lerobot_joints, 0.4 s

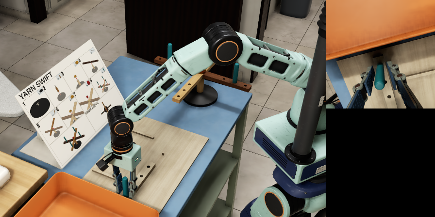R joints -75 57 2 75 -2 49 132, 175 582 57, -1 -1 -100, 81 58 -1, 34. Torso joints 403. Base. Camera -788 954 1191, 70 -36 -62, -46 -89 1
{"j1.pos": -74.7, "j2.pos": 56.9, "j3.pos": 2.0, "j4.pos": 75.2, "j5.pos": -2.0, "j6.pos": 48.6, "j7.pos": 131.7, "grip.pos": 24, "t1.pos": 403.5, "forward.pos": 0.0, "left.pos": 0.0, "turn_left.pos": 0.0}

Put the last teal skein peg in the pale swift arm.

{"j1.pos": -74.7, "j2.pos": 57.6, "j3.pos": 2.0, "j4.pos": 75.1, "j5.pos": -2.0, "j6.pos": 47.8, "j7.pos": 131.7, "grip.pos": 24, "t1.pos": 403.5, "forward.pos": 0.1, "left.pos": -0.1, "turn_left.pos": 0.0}
